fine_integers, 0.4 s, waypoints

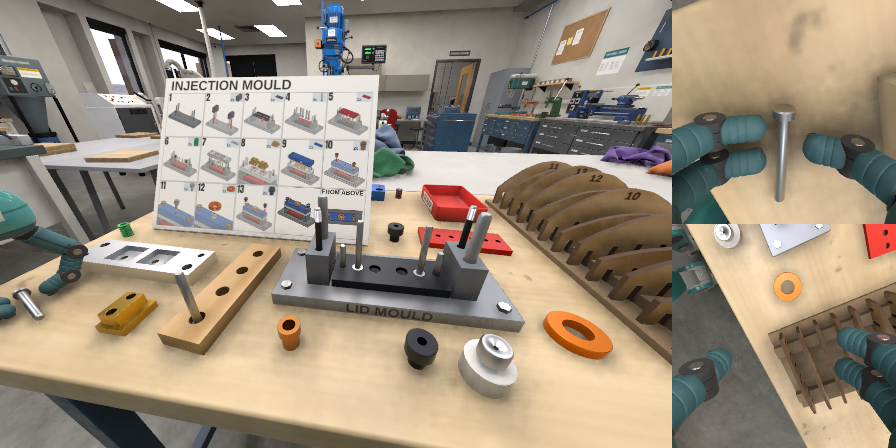R 373 -228 1092, 1 0 -100, 94 -34 1, 70, tips 0 -44 145, 12 43 147, -12 43 147. L 343 417 851, 0 1 -100, 93 -36 -1, 21, tips 0 20 130, 12 -18 131, -12 -18 130. Base. Head 8 28. Camera 199 13 1068, 87 12 -47, 14 -99 0
37269,-22789,109165,25734,17961,200,6993,0,-4412,14513,1152,4306,14672,-1152,4277,14673,34311,41670,85145,-25830,-17769,-4,2129,0,2008,12990,1151,-1849,13066,-1152,-1813,13030,0,0,0,1413,4876

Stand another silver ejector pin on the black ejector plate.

37295,-22772,109104,25751,17974,159,7020,0,-4434,14514,1152,4338,14674,-1152,4308,14674,34277,41655,84753,-25804,-17810,-7,1216,0,1472,12932,1152,-1352,13044,-1151,-1317,13030,4,1,0,1496,4973
